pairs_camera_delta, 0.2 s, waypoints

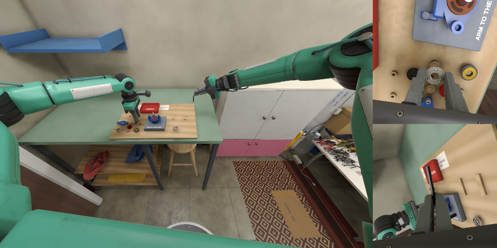R 60 -176 694, -81 15 56, 47 74 49, 4. L -281 -38 712, 0 72 69, 1 69 -72, 27. Camera 535, 0 -72 -70

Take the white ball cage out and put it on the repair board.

R: position x=+0 y=+0 z=+0 rotation rx=+0.0 ry=-0.1 rz=+0.0 grip=-4 | L: position x=+0 y=+17 z=+17 rotation rx=+0.2 ry=+0.0 rz=-0.1 grip=-9
